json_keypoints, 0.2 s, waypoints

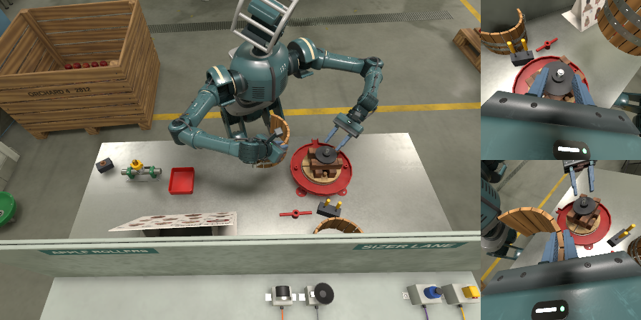R 459 -133 315, -23 77 -60, 96 28 -1, 12. L 492 94 224, 21 -77 -60, -96 -27 0, 46. Base. Camera 936 -492 1116, -51 20 -84, 43 90 -5
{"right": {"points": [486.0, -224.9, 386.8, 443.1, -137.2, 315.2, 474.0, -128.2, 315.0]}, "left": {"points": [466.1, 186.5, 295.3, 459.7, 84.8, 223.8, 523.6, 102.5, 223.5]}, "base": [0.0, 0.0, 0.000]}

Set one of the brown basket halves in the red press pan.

{"right": {"points": [487.0, -213.6, 424.9, 461.1, -120.2, 353.4, 481.3, -116.9, 353.3]}, "left": {"points": [454.8, 217.0, 304.7, 453.4, 116.6, 233.4, 506.9, 131.5, 233.2]}, "base": [0.1, -0.2, 0.000]}
